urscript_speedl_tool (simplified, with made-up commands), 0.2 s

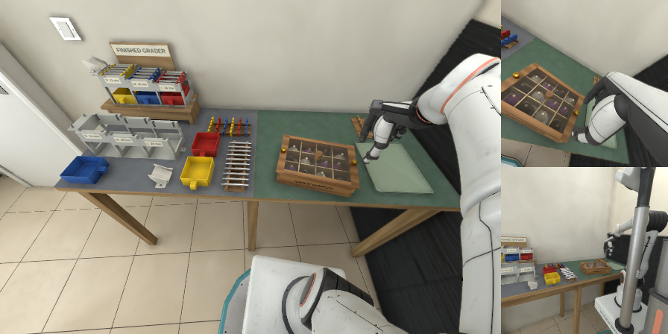R 356 401 410, 0 100 1, 24 -1 97, 45, tips 21 21 177, 21 112 178, 8 62 105, -14 57 94, -31 55 84. Base. Camera 614, 0 77 64, 100 0 0

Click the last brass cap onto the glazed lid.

speedl(in_tool([-0.006, -0.004, 0.000, 0.00, 0.00, 0.00]), a=5)
rq_move(172)
set_thumb([0.000, 0.000, 0.000])
set_index([0.000, 0.000, 0.000])
set_middle([0.000, 0.000, 0.000])
set_ring([0.000, 0.000, 0.000])
set_little([0.000, 0.000, 0.000])
set_base([0.000, 0.000, 0.00])
